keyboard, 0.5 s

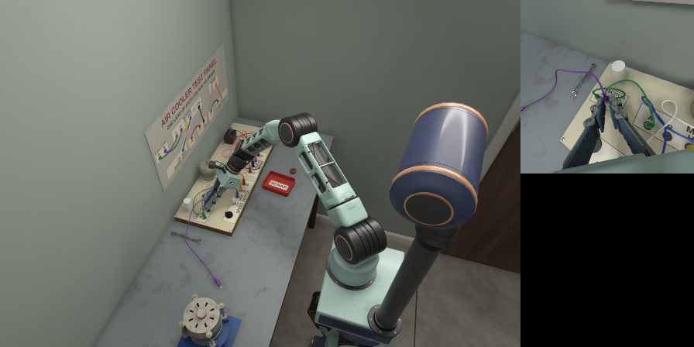R -233 1156 955, -56 79 -25, -39 1 92, 11. Base. Camera 1245, -1 72 69, 100 2 0

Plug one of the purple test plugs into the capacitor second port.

> d3 f5 w4 x11
